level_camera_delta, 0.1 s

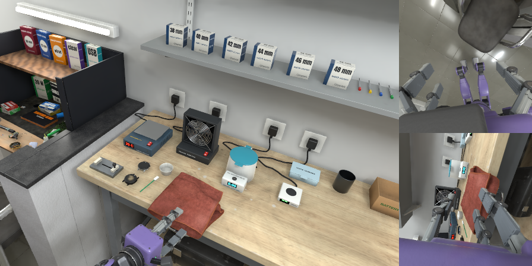R -10 672 497, 53 23 82, -13 97 -19, 51. L -1073 647 649, 0 100 0, 94 0 33, 128. Camera 1621, 5 58 81, 100 -9 0

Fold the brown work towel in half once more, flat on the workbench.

R497525494507492495499 L500500500
